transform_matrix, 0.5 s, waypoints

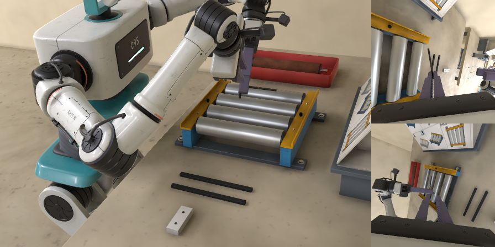R 452 -94 300, 0 71 -71, 0 -71 -71, 22. L 433 24 197, 0 -65 -76, 22 -74 63, 4. Base. Camera 677 -1054 755, -31 80 -51, 95 32 -8
right matrix: 1.000 0.004 0.000 0.452 0.003 -0.708 0.706 -0.094 0.003 -0.706 -0.708 0.300; gripper: 0.022
left matrix: 0.976 0.219 0.005 0.433 0.170 -0.743 -0.647 0.024 -0.139 0.632 -0.762 0.197; gripper: 0.004
base: 0.000 0.000 0.000

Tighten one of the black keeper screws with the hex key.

right matrix: 1.000 0.004 0.000 0.453 0.003 -0.708 0.706 -0.095 0.003 -0.706 -0.708 0.301
left matrix: 0.445 0.895 0.016 0.517 0.842 -0.413 -0.346 0.083 -0.303 0.168 -0.938 0.192; gripper: 0.000
